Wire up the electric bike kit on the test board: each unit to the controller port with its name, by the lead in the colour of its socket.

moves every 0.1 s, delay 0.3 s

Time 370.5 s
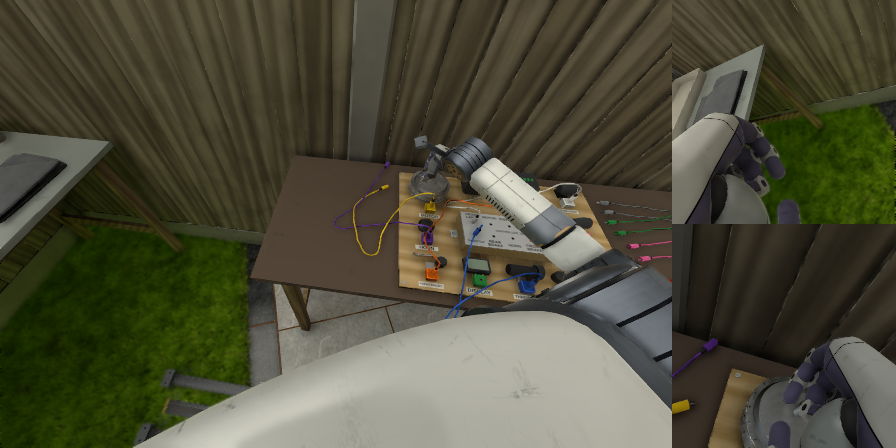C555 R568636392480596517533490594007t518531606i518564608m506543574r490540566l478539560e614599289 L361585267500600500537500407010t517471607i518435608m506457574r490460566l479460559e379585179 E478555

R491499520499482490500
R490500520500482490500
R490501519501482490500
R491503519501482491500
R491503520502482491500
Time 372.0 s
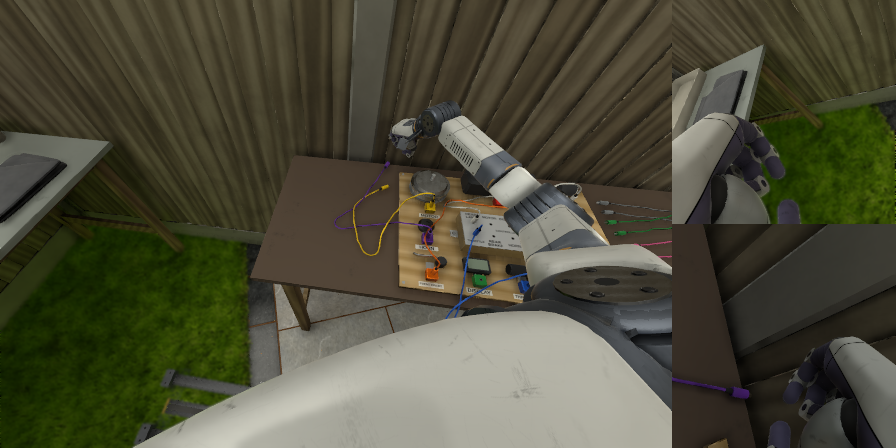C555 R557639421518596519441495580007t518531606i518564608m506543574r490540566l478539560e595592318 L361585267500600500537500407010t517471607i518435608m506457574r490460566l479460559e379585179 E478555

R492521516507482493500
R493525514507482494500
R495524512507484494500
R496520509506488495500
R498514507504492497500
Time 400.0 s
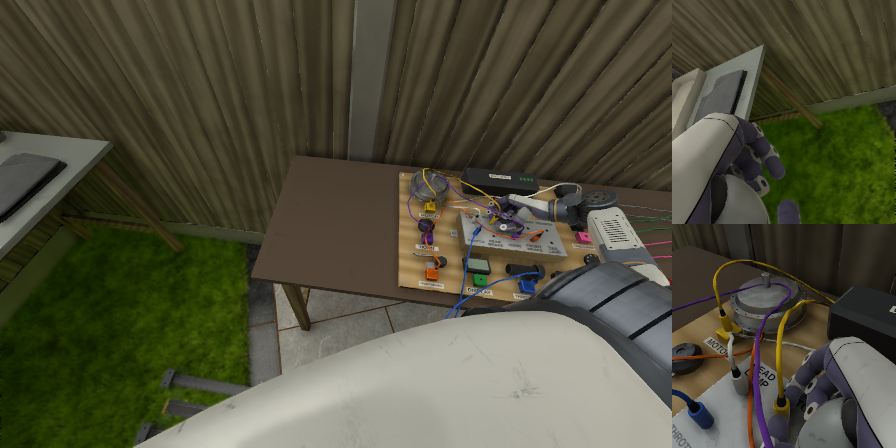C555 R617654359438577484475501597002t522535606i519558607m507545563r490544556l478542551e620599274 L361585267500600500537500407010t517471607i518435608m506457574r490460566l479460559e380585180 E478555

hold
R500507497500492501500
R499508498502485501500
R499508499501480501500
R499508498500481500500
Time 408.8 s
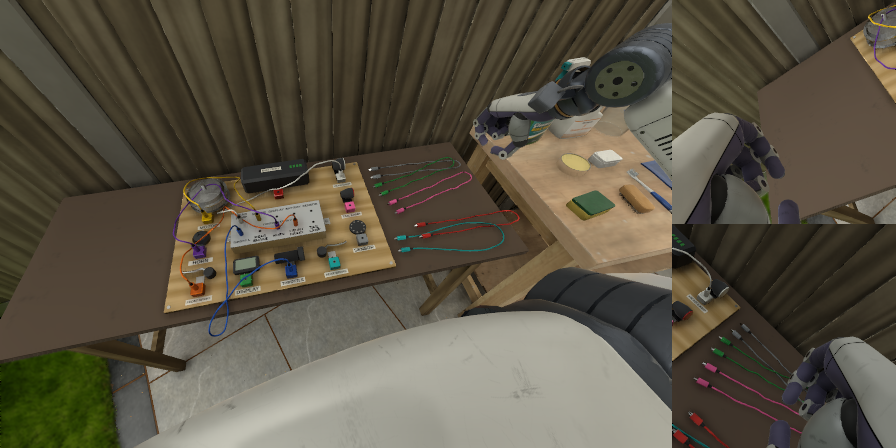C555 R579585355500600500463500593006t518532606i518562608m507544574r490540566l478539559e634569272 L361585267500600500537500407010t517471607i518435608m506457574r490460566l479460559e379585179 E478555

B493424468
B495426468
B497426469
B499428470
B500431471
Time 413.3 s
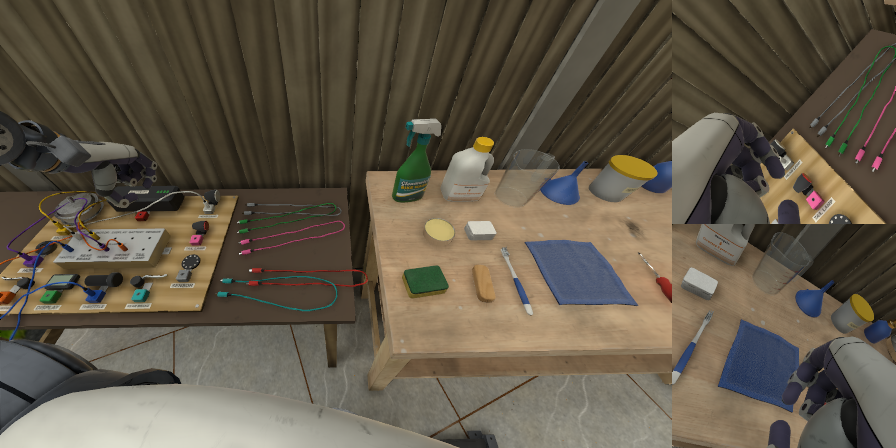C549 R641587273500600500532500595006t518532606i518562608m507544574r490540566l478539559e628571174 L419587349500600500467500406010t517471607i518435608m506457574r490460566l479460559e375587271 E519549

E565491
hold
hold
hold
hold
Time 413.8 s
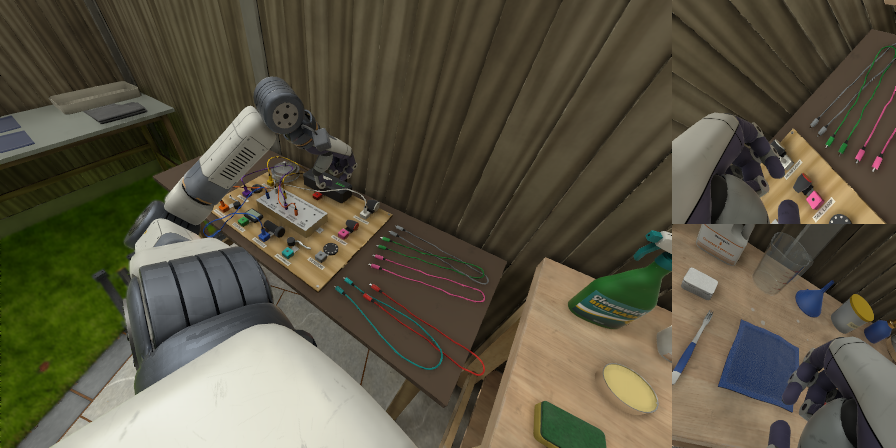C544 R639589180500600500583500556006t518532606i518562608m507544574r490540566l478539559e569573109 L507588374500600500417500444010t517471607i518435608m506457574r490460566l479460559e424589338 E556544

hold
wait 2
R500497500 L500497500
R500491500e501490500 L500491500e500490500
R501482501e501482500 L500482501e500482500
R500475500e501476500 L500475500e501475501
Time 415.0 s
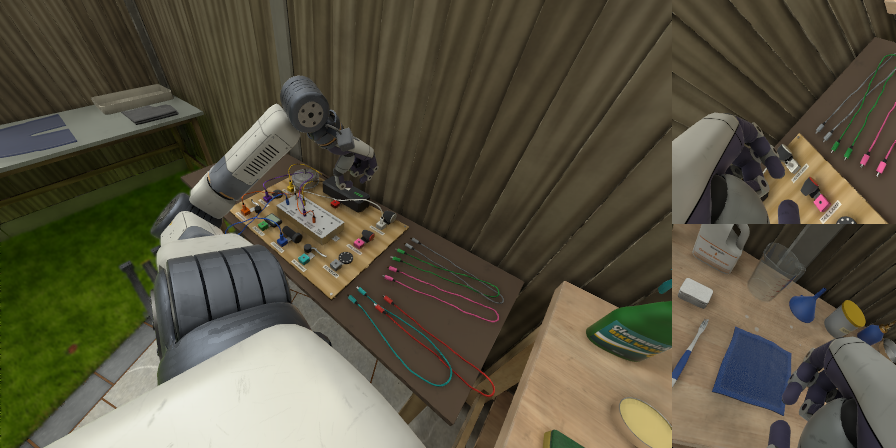C544 R636587173500600500585500552006t518532606i518562608m507544574r490540566l478539559e564574106 L514587374500600501414500448010t517471607i518435608m506457574r490460566l479460559e430589342 E558543

R500495500
hold
hold
hold
hold
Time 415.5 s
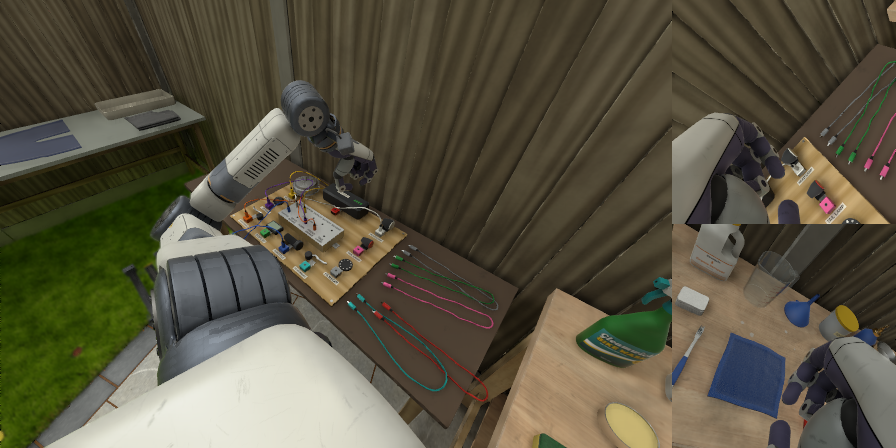C544 R636590173500600500585500552006t518532606i518562608m507544574r490540566l478539559e563573106 L514589374500600500414500448010t517471607i518435608m506457574r490460566l479460559e430589342 E558543

L500513497502499501500
L501527493504498503500
L501540490505498504500
L501544489506497505500
L501547488506497505500
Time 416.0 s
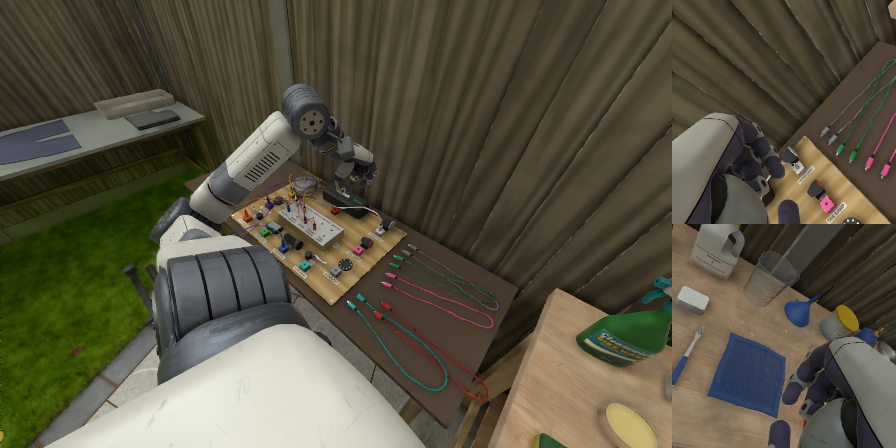C544 R636589173500600500585500552006t518532606i518562608m507544574r490540566l478539559e563573106 L514592373499600502415500448010t517471607i518435608m506457574r490460566l479460559e430590341 E558543

L501547488507497505500
L501547489507497505500
L501548489507497505500
L502547489507497505500e494508486
L502547489507497505500
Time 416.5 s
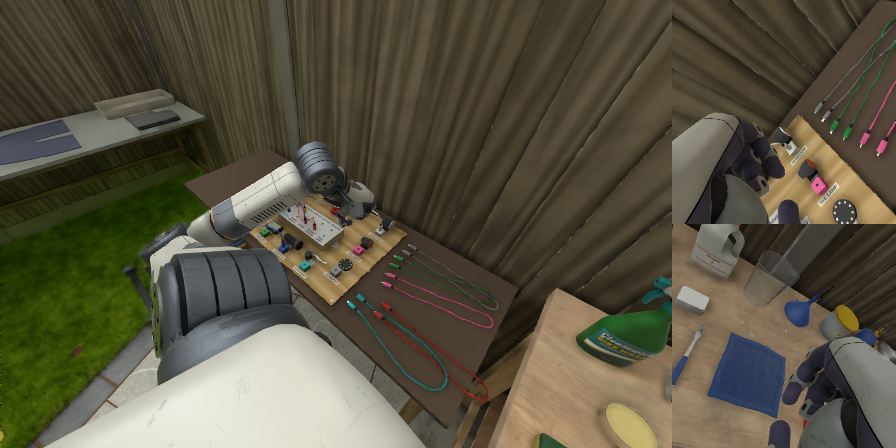C544 R636589173500600500585500552006t518532606i518562608m507544574r490540566l478539559e563573106 L514614369491599512417499444010t517471607i518435608m506457574r490460566l479460559e426598332 E558543

L501547488507497505500
L501547488506497505500
L501546489506497505500
L501548490507497505500
L502547490507497505500
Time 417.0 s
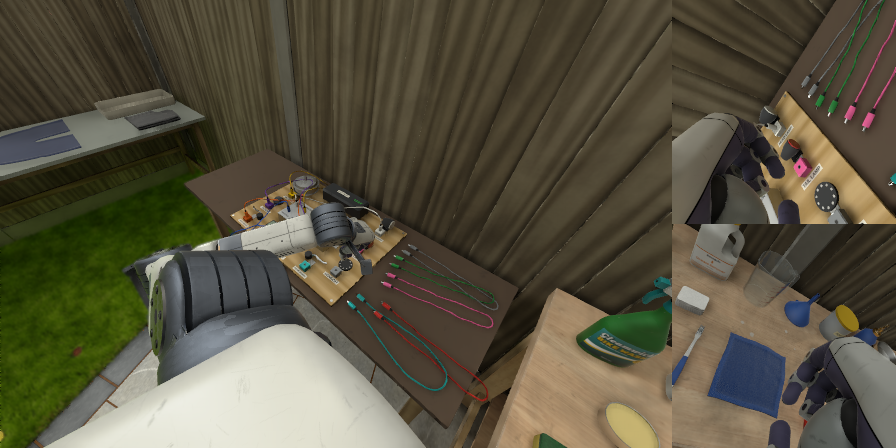C544 R636589173500600500585500552006t518532606i518562608m507544574r490540566l478539559e563573106 L514637363481596523421499439010t517471607i518435608m506457574r490460566l479460559e423603324 E558543

L502548489507497505500
L501547489507497505500
L501545489507497504500
L501538491506498504500
L501530493504498503500
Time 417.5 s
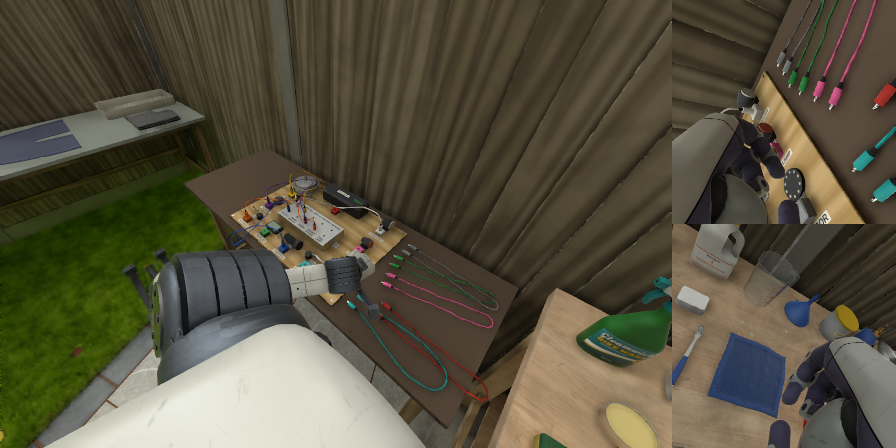C544 R636589173500600500585500552006t518532606i518562608m507544574r490540566l478539559e563573106 L515661358471590532424499435010t517471607i518435608m506457574r490460566l479460559e427614315 E558543

L500517496502499502500
L500507498
hold
hold
L499505500504500503500e504502500
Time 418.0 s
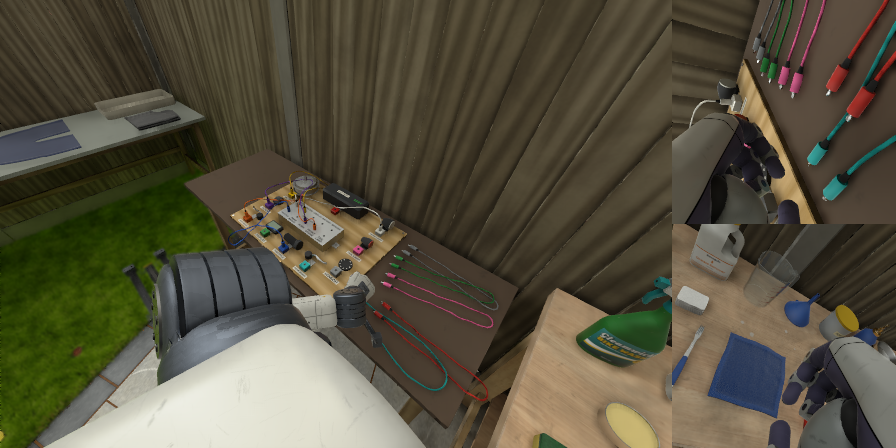C544 R636589173500600500585500552006t518532606i518562608m507544574r490540566l478539559e563573106 L515675355465586537426500433010t517471607i518435608m506457574r490460566l479460559e432622306 E558543

L499511500508500507500e509507497
L499517499511500510500e515512493
L499520499513499512500e518514490
L499521498513499512500
L500520498512500511500
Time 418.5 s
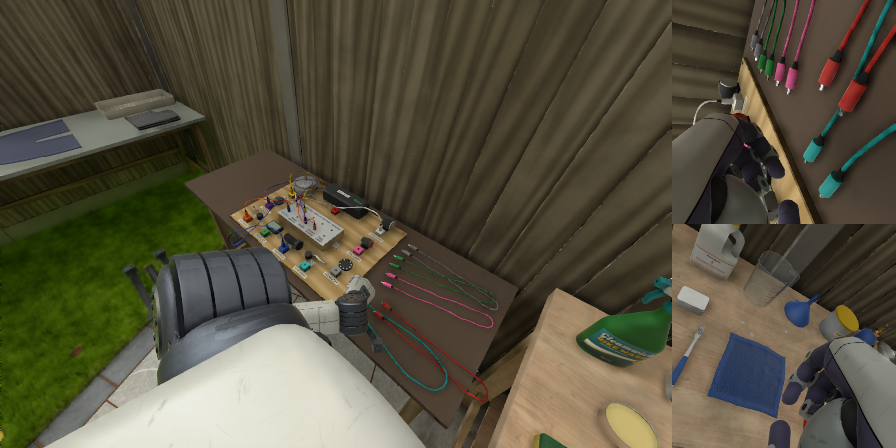C544 R636589173500600500585500552006t518532606i518562608m507544574r490540566l478539559e563573106 L514678355461581543426500433010t517471607i518435608m506457574r490460566l479460559e434623305 E558543

L500518499508500507500
L500516499504500504500
L501512501
L502510501
L501506502
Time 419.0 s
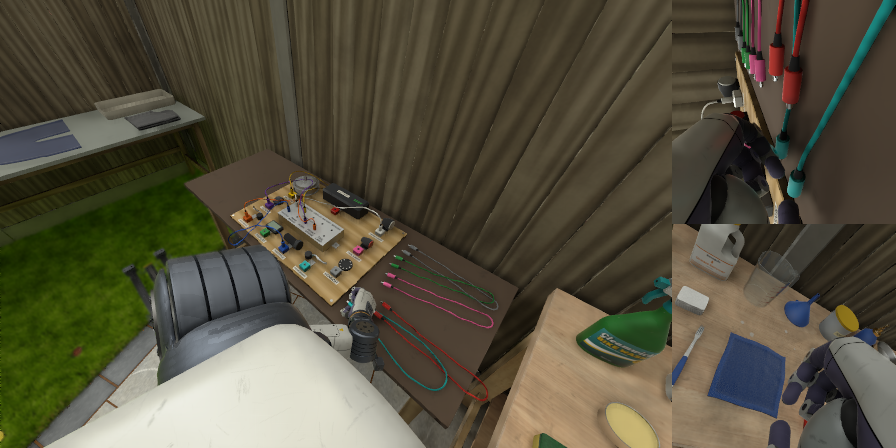C544 R636589173500600500585500552006t518532606i518562608m507544574r490540566l478539559e563573106 L513687355448564556427500432010t517471607i518435608m506457574r490460566l479460559e442629301 E558543

hold
L500503501t501500500
hold
hold
hold
Lt501495501i500504501
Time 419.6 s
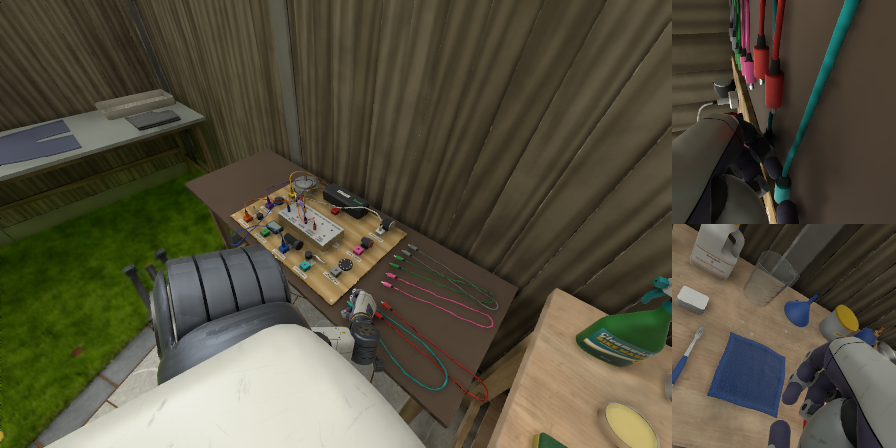C544 R636589173500600500585500552006t518532606i518562608m507544574r490540566l478539559e563573106 L514689356448564557427500432009t517471606i518436607m506457574r490460566l479460559e444630301 E558543

hold
Lt501496500i500505500
Lt501498500i501505500
Lt501498500i501505500
Lt501502500i501505500
Li500501500
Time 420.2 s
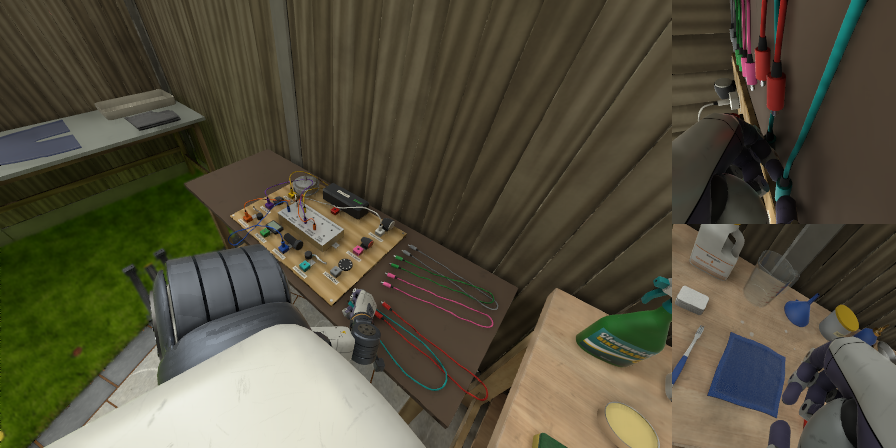C544 R636589173500600500585500552006t518532606i518562608m507544574r490540566l478539559e563573106 L514689356448564557427501432004t517467607i518439608m506457574r490460566l479460559e444630300 E558543

Lt502490494i502511494m500500498r500500499l500500499
Lt503478487i504520486m500500497r500500497l500500497
Lt504472481i506525480m500500497
L498502499t504473481i506526480m500500497r500500497l501499497
L499499499m500500497r500500497
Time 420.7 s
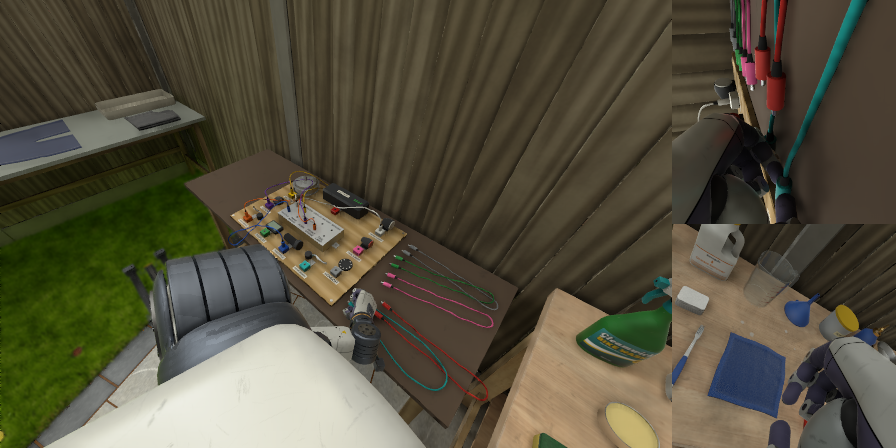C544 R636589173500600500585500552006t518532606i518562608m507544574r490540566l478539559e563573106 L514689356448564557427501432001t517465605i518441607m506457573r490460565l478460559e444630300 E558543

L499494499i506527478m500500497r500500497l501499498
L499488500t504474480m500500497r500500497l500500498
L499483500t503477483i505525481m500500497r500500497l500500498
L500481500t503481487i505522485m500500497l500500498
L500484500t502485490i503518488m500500497r500499497l500499498
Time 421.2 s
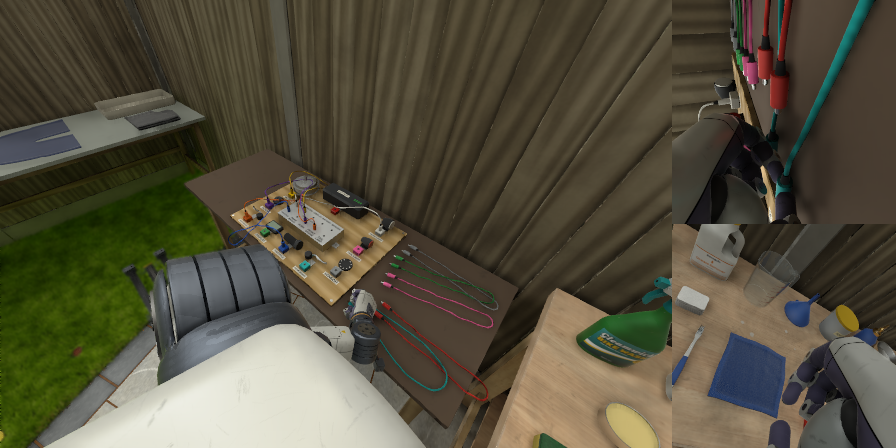C544 R636589173500600500585500552006t518532606i518562608m507544574r490540566l478539559e563573105 L514688355448564556427500432000t518464606i519441608m506457568r490460560l479459555e443630300 E558543

L500491500t502488493i503514491m500500497l500499498
Lt501488492m500499498l500499498
Lr499499499
hold
L499498501500500499500
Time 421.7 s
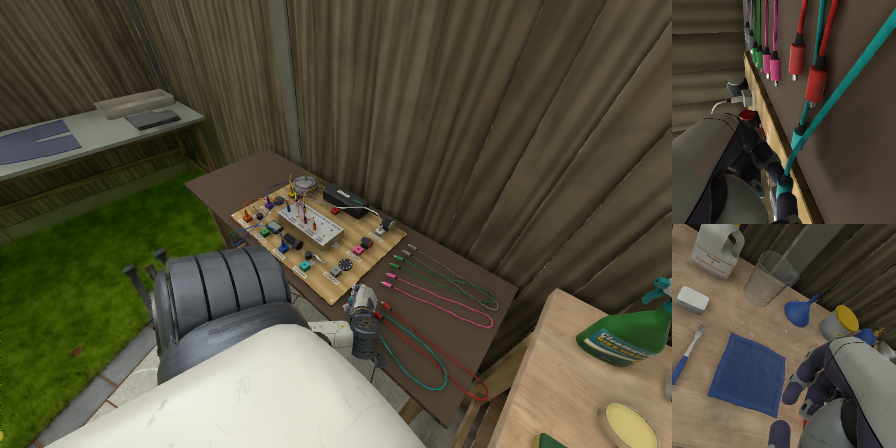C544 R636589173500600500585500552006t518532606i518562608m507544574r490540566l478539559e563573106 L514681355448564556427500432001t518465606i518442608m506457563r491459556l478458551e442629301 E558543

L497489503498499496500m500499500r500498500
L493477506495497492500e484490508
L490466508492496488500
L487461510491495485500
L485462511490495483500
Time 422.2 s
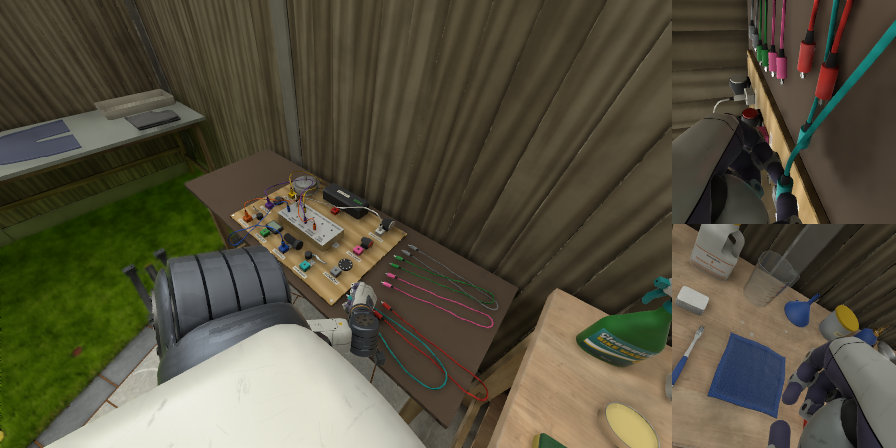C544 R636589173500600500585500552006t518532606i518562608m507544574r490540566l478539559e563573106 L513679356449567555427501431002t518465606i518442608m506455563r490458556l478458550e440628301 E558543

L484468512490495483500
L483475514490494483500
L481481516490494483500
L479486517490494483500
L478490517491495483500e473475495
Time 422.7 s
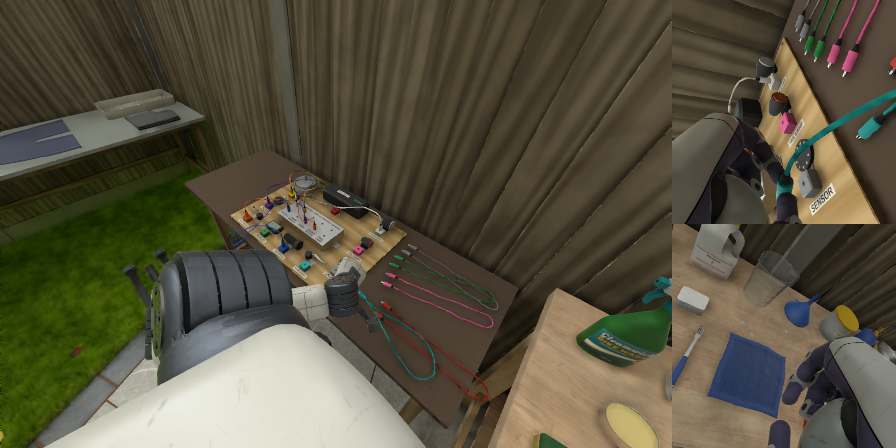C544 R636589173500600500585500552006t518532606i518562608m507544574r490540566l478539559e563573106 L507662361466586539434508425002t518465606i518442608m506455563r490457556l478458550e428619305 E558543

L478493517491495483500
L478496518490494483500
L477498518490494483500
L477499518490494482500
L477501518490495483500
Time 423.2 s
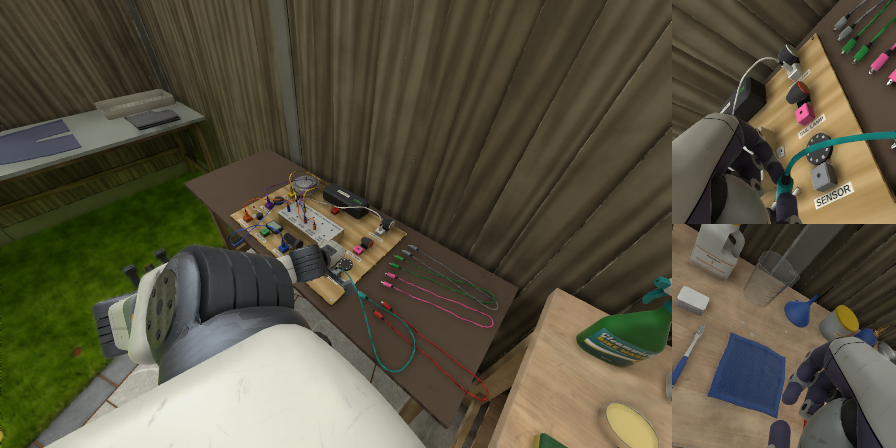C544 R636589173500600500585500552006t518532606i518562608m507544574r490540566l478539559e563573106 L498657368490597521445512418002t518465606i518442608m506455563r490457556l478458550e415607303 E558543

L477503518490495483500e488481498
L477505519490494483500e492489496
L477506518490494483500e496496494
L477508518490494482500e498498497
L477510518490494482500e501501499
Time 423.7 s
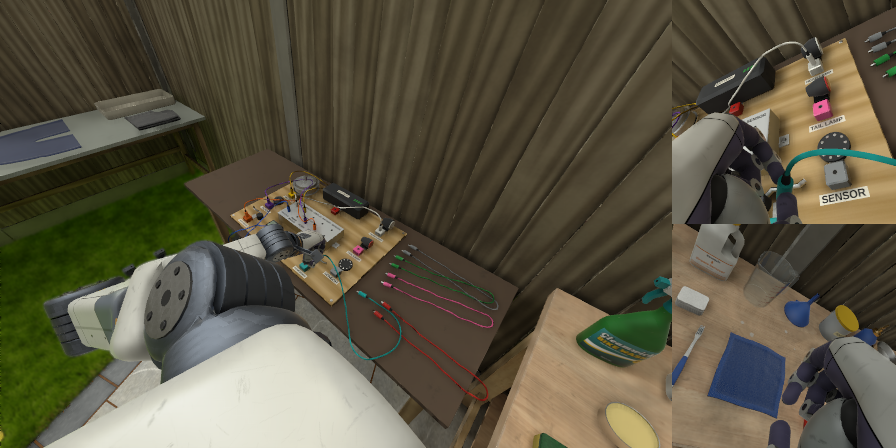C544 R636589173500600500585500552006t518532606i518562608m507544574r490540566l478539559e563573106 L488657377518598504456511411002t518465606i518442608m506455563r490457556l478458550e407597301 E558543

L477512519490494483500e505509500
L477514519490494483500e510517500
L479519517491495483500
L480522516491495483500
L485521513493496486500t500486492i503515491
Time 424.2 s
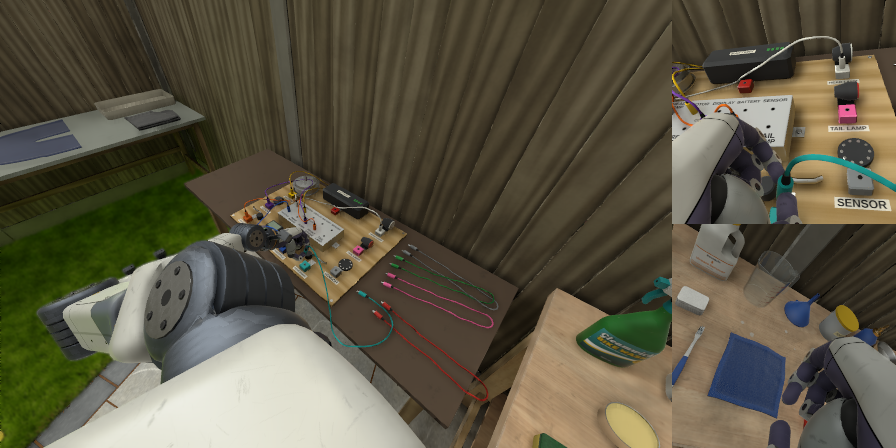C544 R636589173500600500585500552006t518532606i518562608m507544574r490540566l478539559e563573106 L477661386545589491468506405002t518465606i518442608m506455563r490457556l478458550e406597300 E558543

L490517509495497490500t501483489i504518488
L495511504t501480487i504520486
Lt501484490i504517489m500500499r500500499
Lt500487493i503514492
L500500499499500500500i503514491
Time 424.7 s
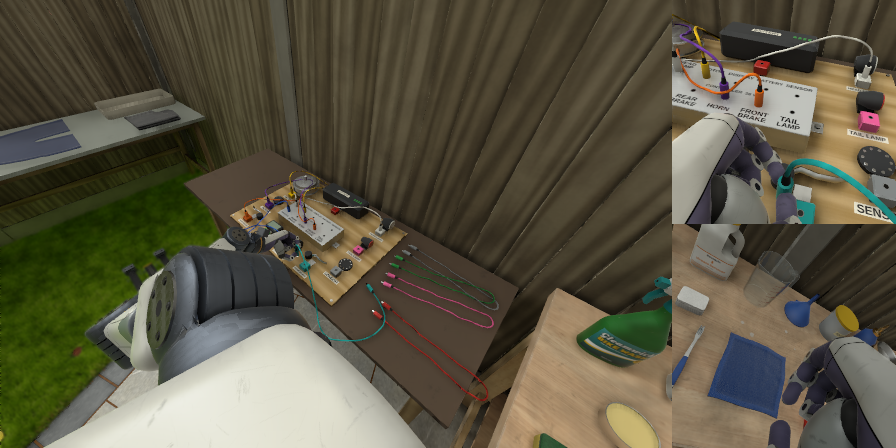C544 R636589173500600500585500552006t518532606i518562608m507544574r490540566l478539559e563573105 L470670392566574484476501403002t518465606i518442608m506455563r490457556l478458550e416610300 E558543

L500500500
hold
hold
L508505497
L515511495499500499500
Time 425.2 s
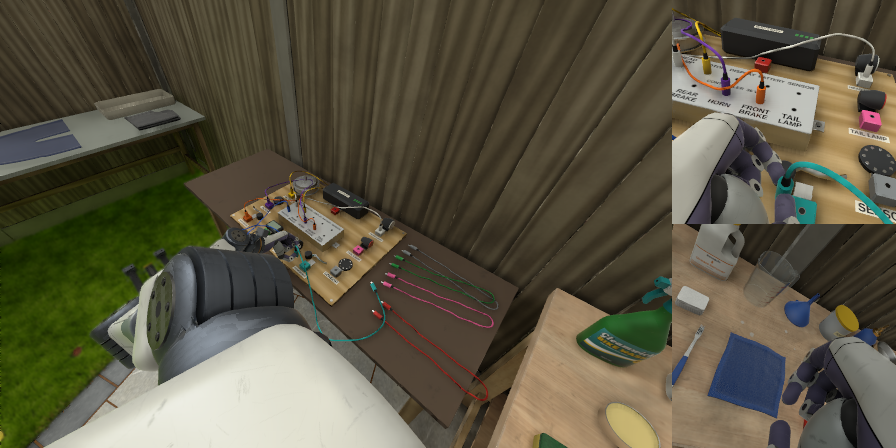C544 R636589173500600500585500552006t518532606i518562608m507544574r490540566l478539559e563573106 L470671392566574484476500403002t517465606i518442608m506455562r490457555l478458550e417610301 E558543

L516515494499500498500
L512514497
L506512498
L502509500
L500508499
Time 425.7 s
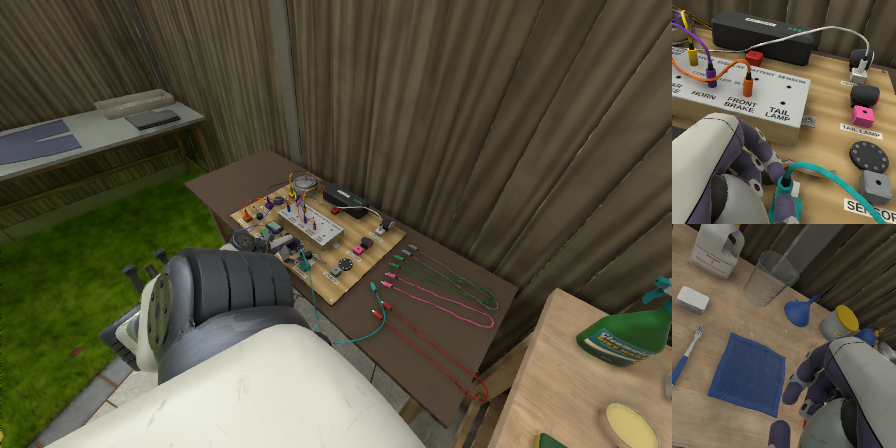C544 R636589173500600500585500552006t518532606i518562608m507544574r490540566l478539559e563573106 L475675390567572483476500403002t516465606i518442608m506455562r490457555l478458550e419613301 E558543

L500507500
hold
Lt502486492i503515490m500500501r500500501l500500501
Lt503483490i504518488
Lt503480487i504520485
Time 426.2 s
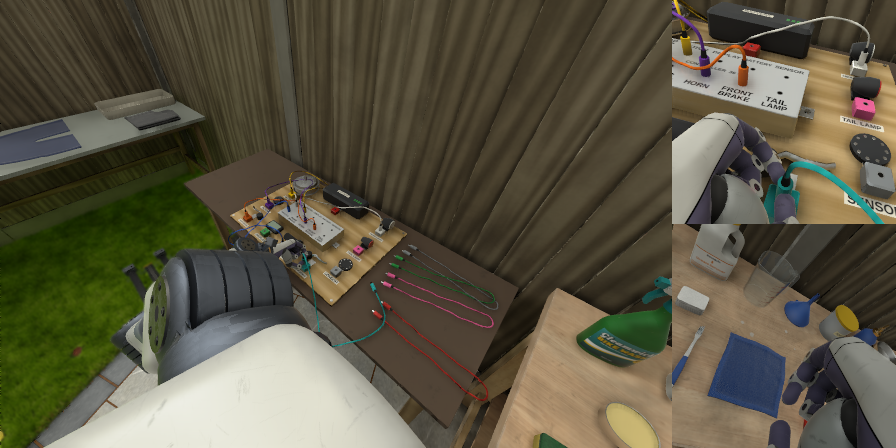C544 R636589173500600500585500552006t518532606i518562608m507544574r490540566l478539559e563573106 L476679390567572483476500403002t517465606i518442608m506455562r490457555l478458550e422616301 E558543

Lt503478485i504522483
Lt504475483i505524480
Lt505473480i506526477
hold
L500502500
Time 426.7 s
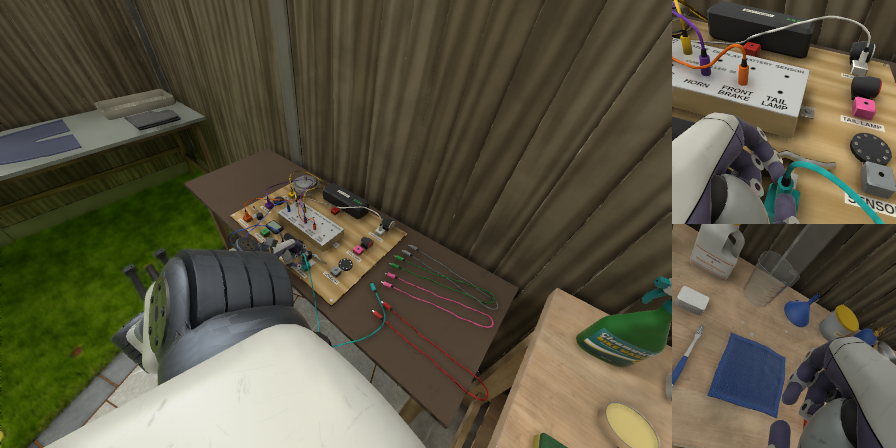C544 R636589173500600500585500552006t518532606i518562608m507544574r490540566l478539559e563573106 L476679390567572483476500403002t517465606i519442608m506455563r490457556l478458551e422616301 E558543

hold
L500503500500499500500
L500503499500497499500
L500504499501495499500
L500505498500492500500
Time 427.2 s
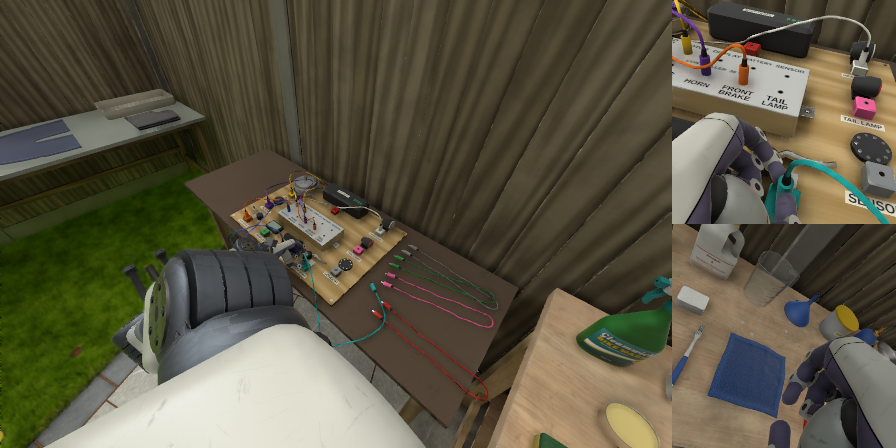C544 R636589173500600500585500552006t518532606i518562608m507544574r490540566l478539559e563573106 L476679390567572483476500403002t518465606i519442608m506455563r490457556l478458551e422616301 E558543

L500505498500490500500
L501506498500488500500
L501506498500487500500e494497489
L501505498499487501500e491493493
L501505498499490500500e492494496
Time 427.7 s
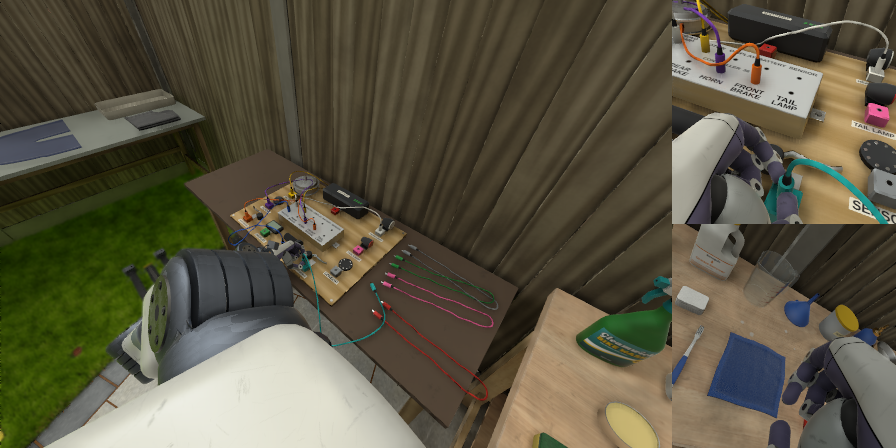C544 R636589173500600500585500552006t518532606i518562608m507544574r490540566l478539559e563573106 L476680390569572492488501401002t519465606i519442608m506455563r490457556l478458551e422616297 E558543

L501504499e497498497
hold
hold
hold
L501502499t501478485i504521485
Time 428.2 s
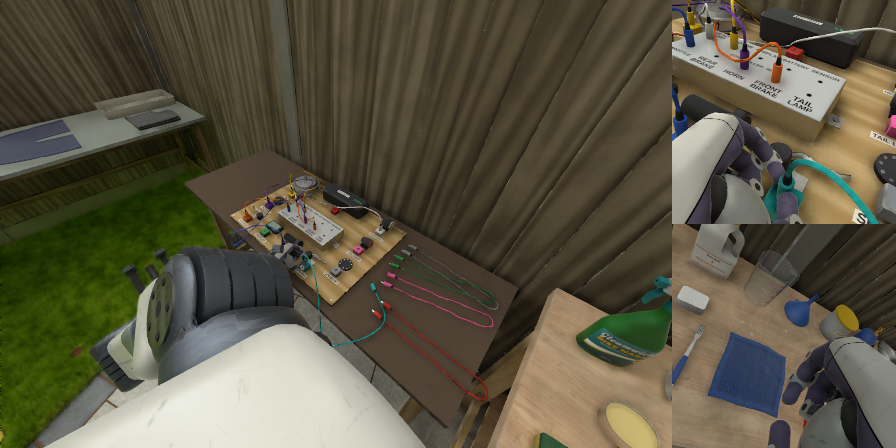C544 R636589173500600500585500552006t518532606i518562608m507544574r490540566l478539559e563573106 L476680390569572503504501400002t519465606i519442607m506455563r490457556l478458551e418614294 E558543

L501501500t500492496i501508496
L501500500t500501500i500499500
L501499500t500503500i499497500
L501497500t500504501i500496500
L501494501t500503500
L500495501m500501503r500501502l500501502
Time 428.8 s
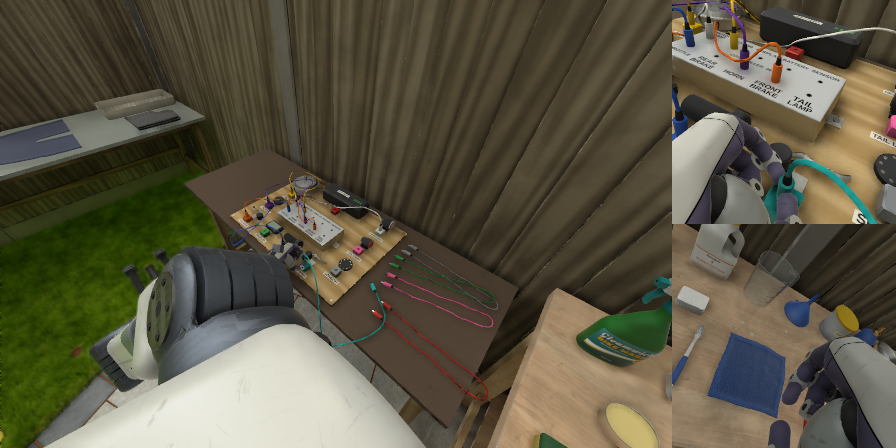C544 R636589173500600500585500552006t518532606i518562608m507544574r490540566l478539559e563573106 L476680390569572503504501400002t518465606i518442608m506455563r490457556l478458551e418614294 E558543

Lm500501506r500503504
Lt499500500m500500506r500502506l501502505
Lm500500506r500501503l501501503
Li499500500m500500505r500500502
Lm500501504r500500502l501501503
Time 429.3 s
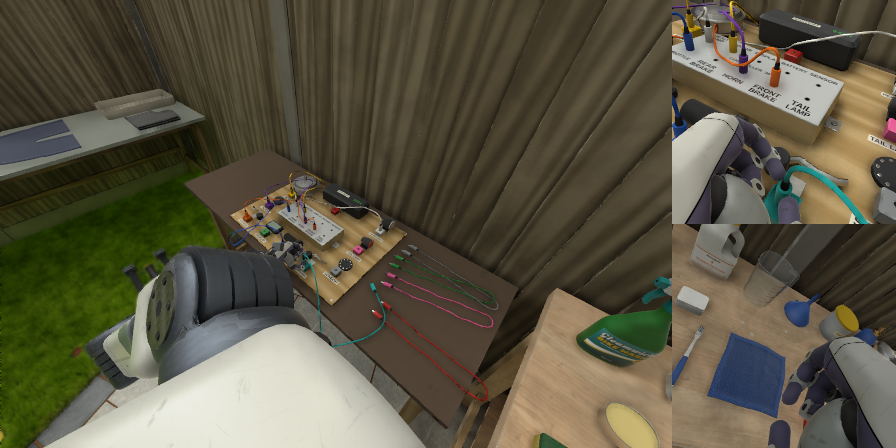C544 R636589173500600500585500552006t518532606i518562608m507544574r490540566l478539559e563573106 L476678390569572503503501400007t518469606i518438608m506456566r490459558l478459553e417613294 E558543

L501500500m500500502
Lm500500501r500500502
Lm500500501r500500502l500500502
Lr500500502
hold
